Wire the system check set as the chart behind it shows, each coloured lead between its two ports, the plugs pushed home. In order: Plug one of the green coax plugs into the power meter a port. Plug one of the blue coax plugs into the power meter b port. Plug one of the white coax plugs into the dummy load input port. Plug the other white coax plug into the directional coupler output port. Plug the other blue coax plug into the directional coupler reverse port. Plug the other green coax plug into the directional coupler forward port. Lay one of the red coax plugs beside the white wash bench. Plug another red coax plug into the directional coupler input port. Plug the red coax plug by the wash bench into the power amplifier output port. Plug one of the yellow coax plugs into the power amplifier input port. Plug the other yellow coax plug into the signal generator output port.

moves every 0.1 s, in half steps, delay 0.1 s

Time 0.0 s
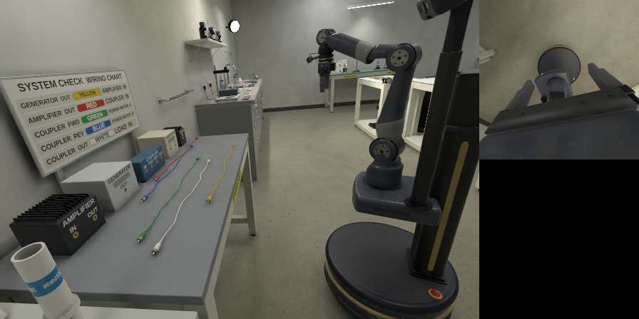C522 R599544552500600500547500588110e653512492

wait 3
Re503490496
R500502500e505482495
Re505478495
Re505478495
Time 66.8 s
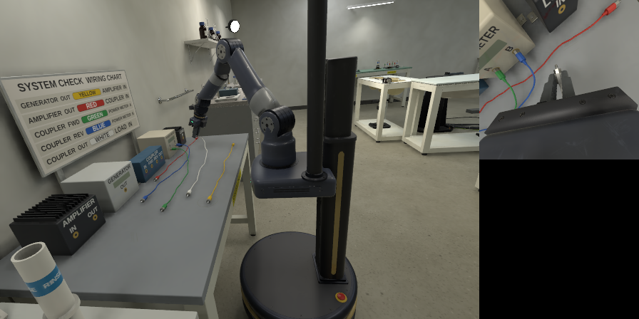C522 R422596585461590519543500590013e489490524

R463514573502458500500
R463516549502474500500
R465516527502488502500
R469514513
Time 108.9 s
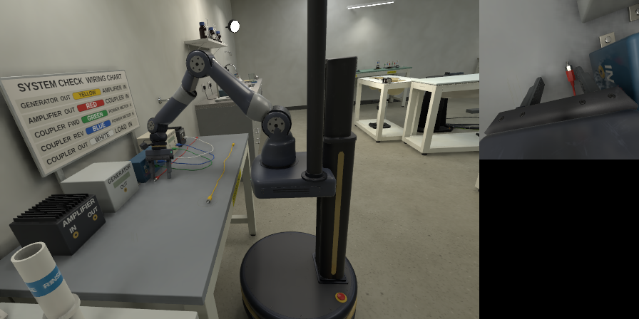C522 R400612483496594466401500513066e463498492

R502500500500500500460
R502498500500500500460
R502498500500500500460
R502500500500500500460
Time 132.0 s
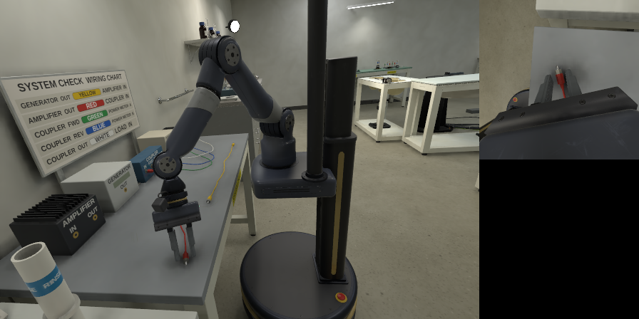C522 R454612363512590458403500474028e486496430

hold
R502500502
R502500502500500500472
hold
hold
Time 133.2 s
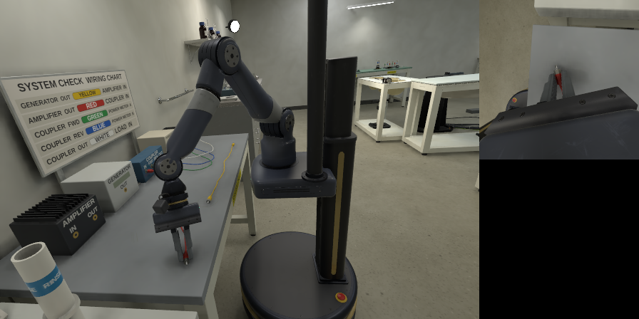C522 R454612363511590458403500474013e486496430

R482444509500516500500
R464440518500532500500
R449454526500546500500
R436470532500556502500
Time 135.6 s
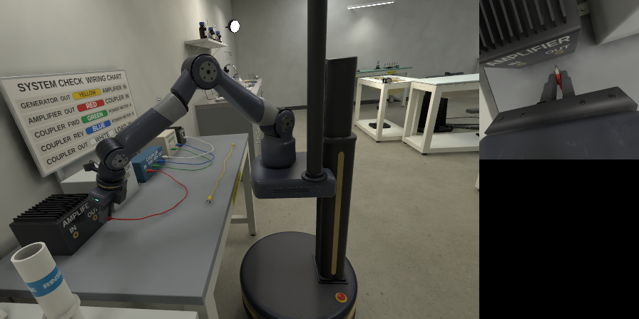C522 R385602399457590505511500599013e470505437

hold
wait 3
R504496501
hold
hold
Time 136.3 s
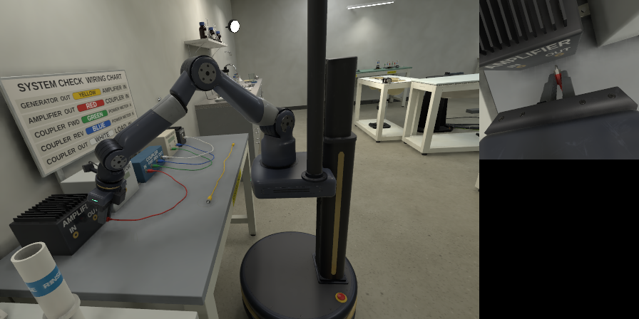C522 R385603399457590505511500599013e470505437

hold
R499498504
R497498508
R496498512
R496500512
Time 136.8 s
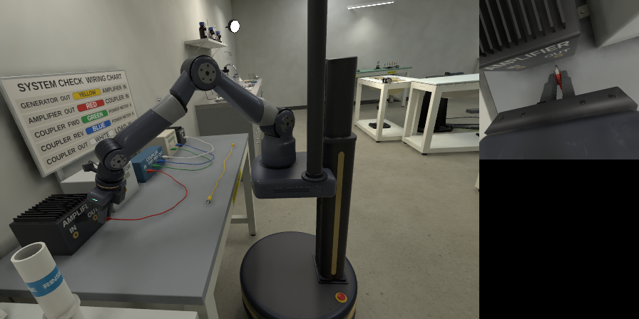C522 R384603400457590505511500599013e469505438

R496498512
R494498509
R492498509
R491500507
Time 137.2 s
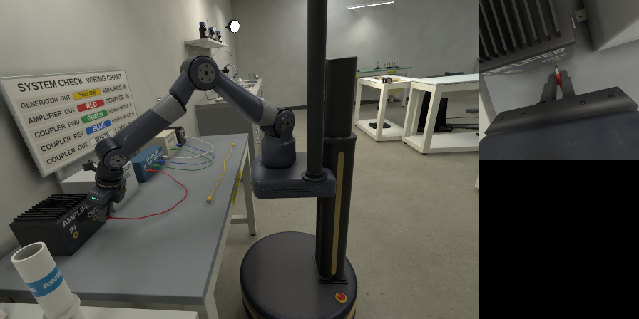C522 R383603401457590505511500599013e469505438

R491498505
R491496503
R491496503
R489498502500500502500
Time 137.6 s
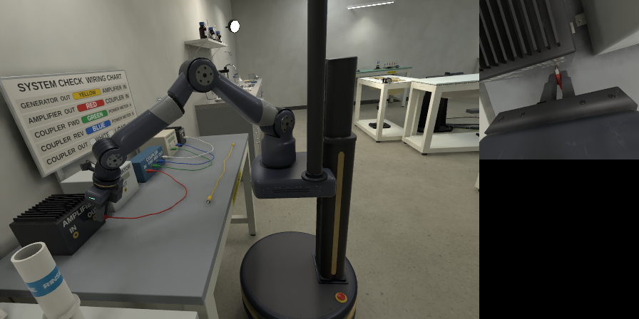C522 R380603402458590505511500599013e467507439

R488498502
R485498504
R483498503
R481498503
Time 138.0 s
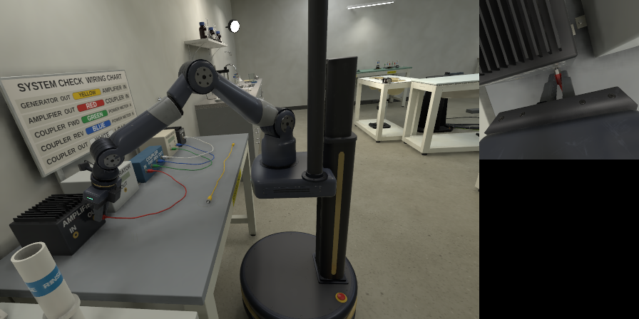C522 R379603402458591505511500599013e467508439

R477498504
R479498503
R500500502500500500500
R500498502499500504500
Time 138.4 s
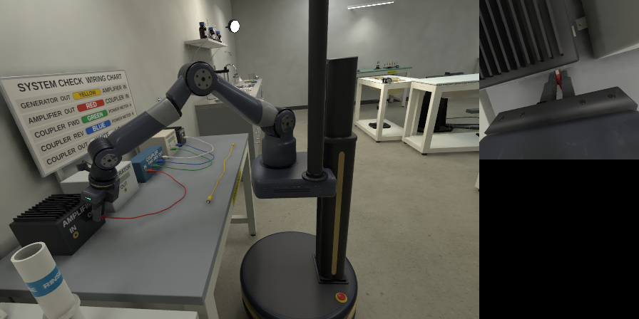C522 R378603402459591505511499599013e466509439

hold
hold
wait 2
R502498502500500502500
R506498501
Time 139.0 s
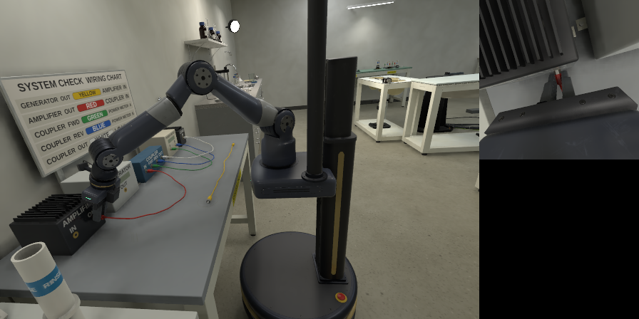C522 R378603402457590505511500599013e466508439

hold
hold
R502498502500500500500
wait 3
R504498501500500500515
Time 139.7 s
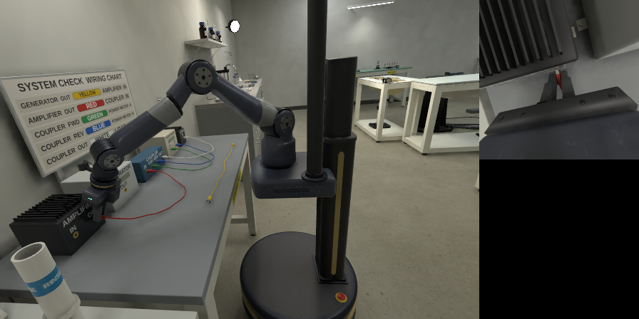C522 R378603402457590505511500599013e466508439

hold
hold
hold
R502496502
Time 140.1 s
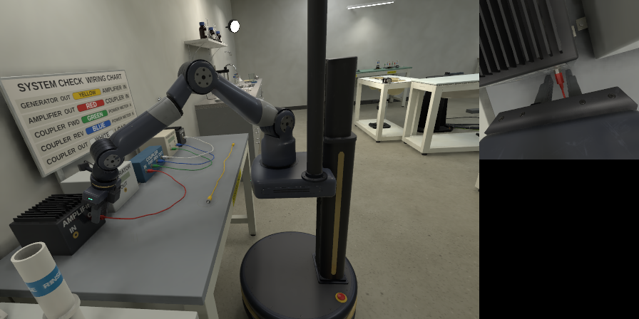C522 R379603402457590505511500599028e467508439

R512486500
R529474499
R550464504500490500500
R569460512500478500500
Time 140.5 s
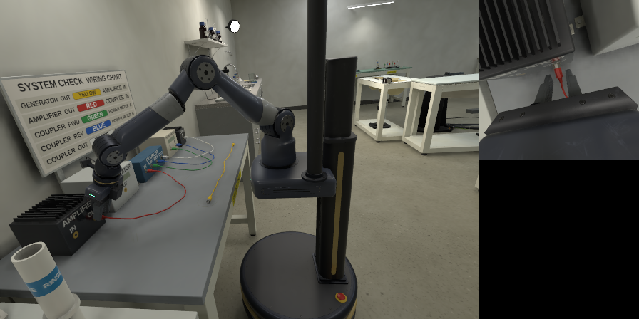C522 R383599402457590505510500599028e469505439

R585466524500462500500
R593480536500450500500
R596486543500444498500
R595490540500442498500
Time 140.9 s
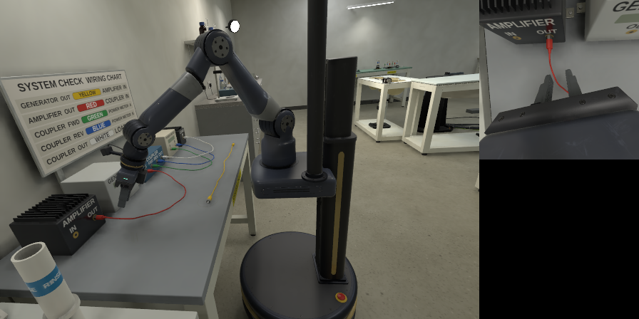C522 R401593408457590491479500598028e481489447

R597492541500442498500
R600494543500440498500
R599496541498442500500
R595500538498444500500
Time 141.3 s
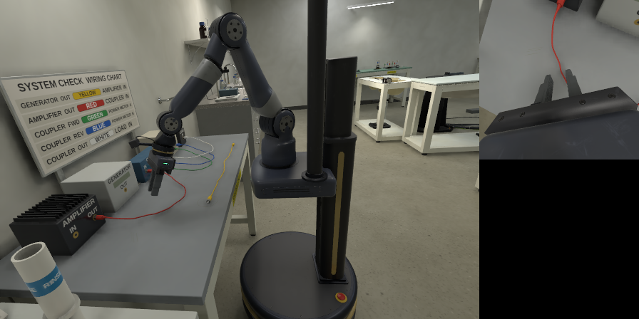C522 R422592417465590474440499580028e493478458

R595502540500442498500
R598504543500440498500
R598506543498442500500
R598510543498442500500
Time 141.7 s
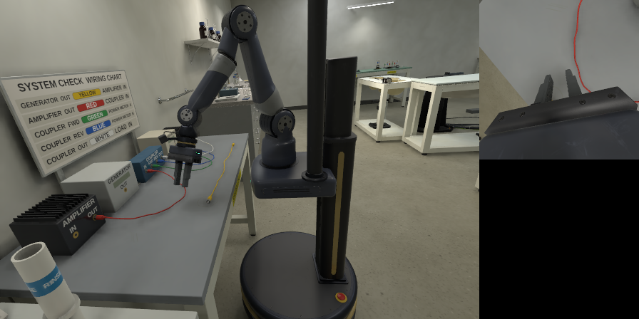C522 R443592426478590462413499549028e502473467

R589514535500446500500
R573520524500456500500
R547526508500470500500
R517528493
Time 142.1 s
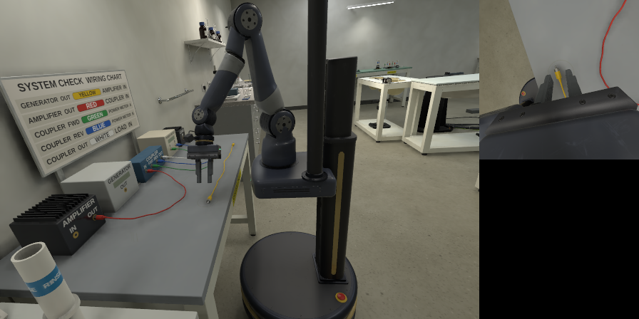C522 R461597432493590456401499513028e505471471

R504520490500496498500
hold
hold
R500498500
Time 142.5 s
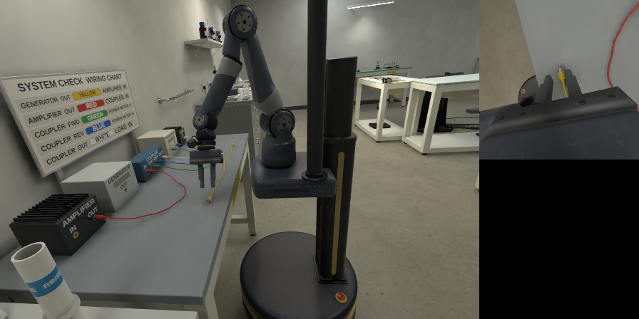C522 R461599431495590456401500511028e502472470

hold
R500502500
R500514500
R498528498500502500500
R499540496
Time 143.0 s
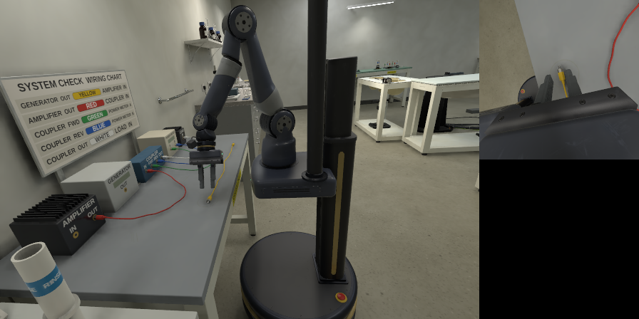C522 R461601431495590456401500511028e501473469

R501544496
R500538500
R500526502
R502516502
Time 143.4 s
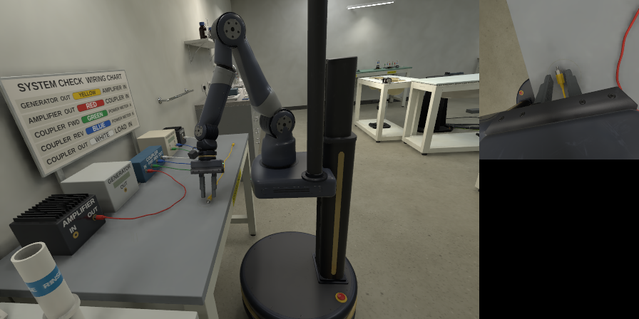C522 R461609430495590457401500512028e492477465

R502508500
hold
hold
R500500500500500502472
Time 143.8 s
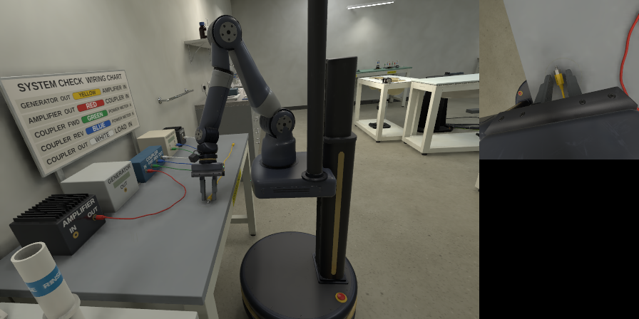C522 R461612430495590457401500512028e489478465

hold
hold
hold
hold
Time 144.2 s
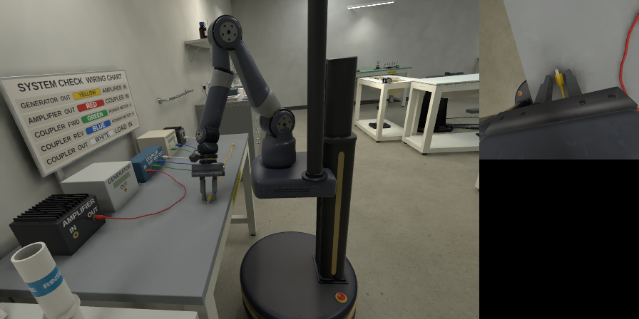C522 R461612430494590457401500512028e489478465

hold
hold
hold
hold
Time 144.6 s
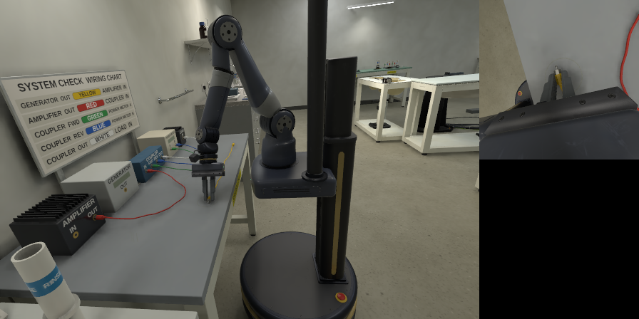C522 R461612430494590457401500512013e489478465

hold
R500482502
R498462500500504500500
R484446487500512498500
R462440471500524498500
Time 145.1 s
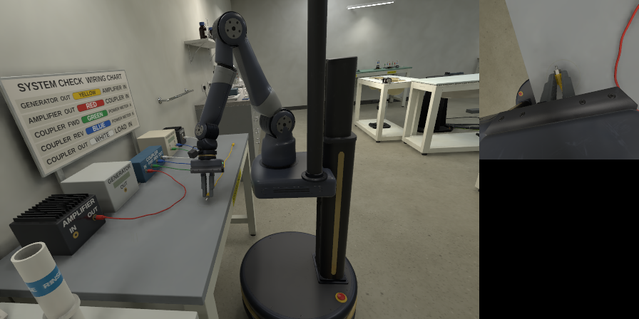C522 R459605429493590457401500516013e496475467

R435452453500540500500
R419470440500550500500
R416478435500552500500
R421480440500550500500
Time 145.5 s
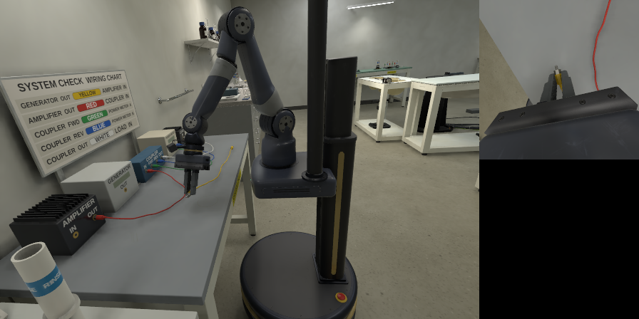C522 R446598418481590461410500543013e499474464

R424482445500550500500
R422486446500552500500
R422490446500552502500
R417494441500554502500
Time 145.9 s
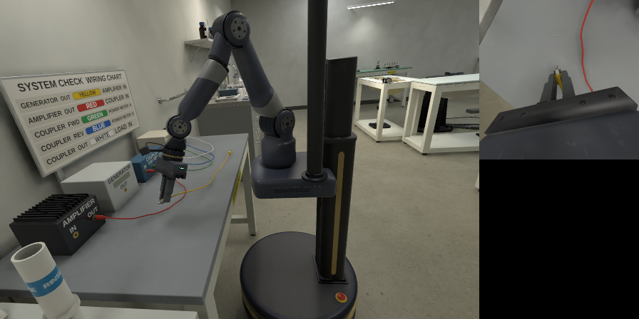C522 R429595406468590471431500573013e495478456

R415498439498556502500
R413502439498558502500
R411506438500560502500
R411508436500560502500
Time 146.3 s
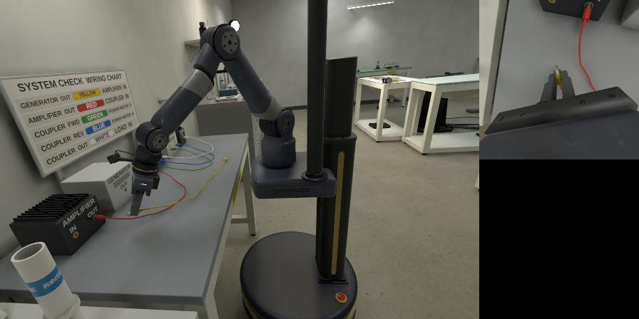C522 R410595391459590485466500594013e486487444

R415510441498556502500
R421514450498548502500
R431516464500538500500
R448516485500522500500
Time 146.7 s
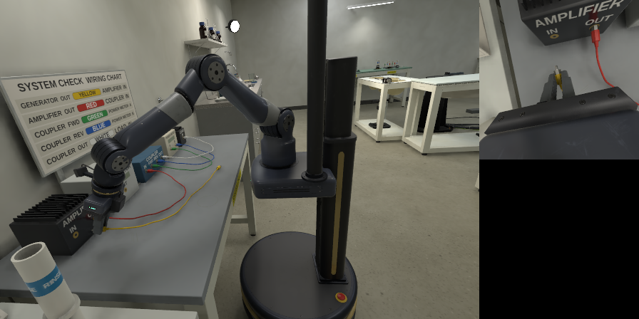C522 R392598379456590502504500600013e475505430

R461516502
R470512509498502502500
R478510509
R489504504
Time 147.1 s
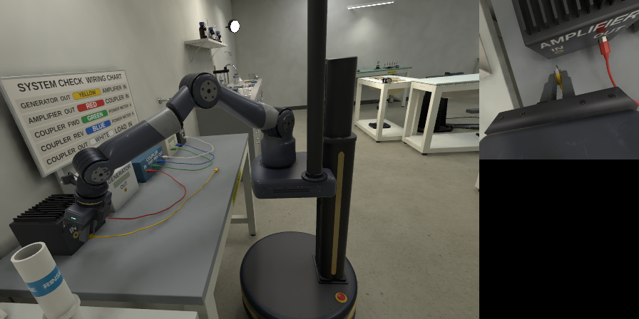C522 R383602379457590505512500599013e468517427

hold
hold
hold
R499498504
R496498510
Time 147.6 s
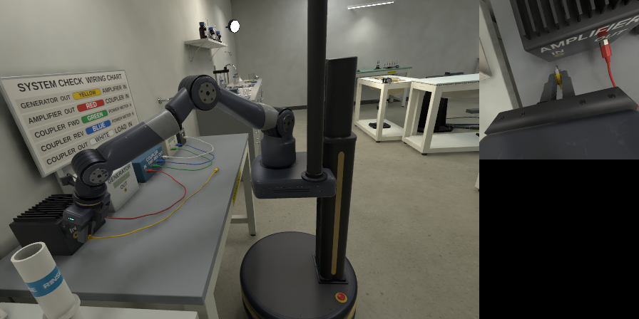C522 R382602379456590505511500599013e468518427

R496498512
R496498512
R496498512
R494498509
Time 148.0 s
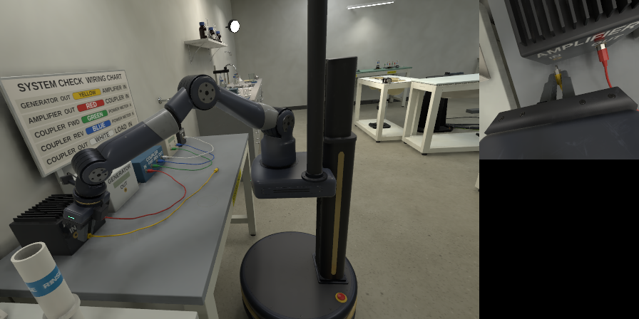C522 R381603381457590505511500599013e467517428

R493498507
R491500505
R491498505
R491496503
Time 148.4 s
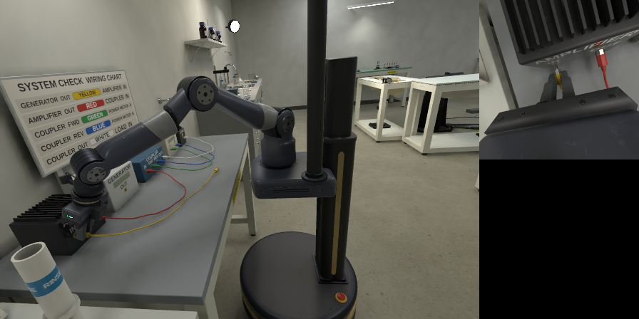C522 R379603382457590505511500599013e466518428

R491498503
R488498502
R486498502
R484498501
